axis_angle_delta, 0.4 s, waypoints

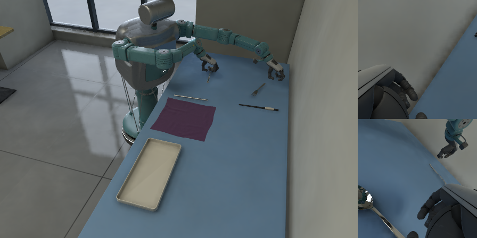R 437 216 51, 0 0 -100, 82 58 0, 14, tips 18 26 106, 17 68 107, 6 44 74. L 783 467 51, 22 3 -98, -96 -16 -22, 14, tips 17 -27 106, 17 -67 108, 6 -44 74. Base. Camera 1535 -1012 1060, -57 50 -66, 66 75 0

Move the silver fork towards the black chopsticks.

right position: 0.0 0.0 -2.5; gripper: 1.5; thumb: 0.0 0.0 0.0; index: 0.0 0.0 0.0; middle: 0.0 0.1 0.0
left position: -1.7 -2.6 -0.8; rotation: -0.13 0.98 0.13 4.2; gripper: 1.4; thumb: 0.0 0.1 0.1; index: -0.1 -0.1 0.0; middle: 0.0 0.0 -0.1
base: 0.0 0.0 0.0
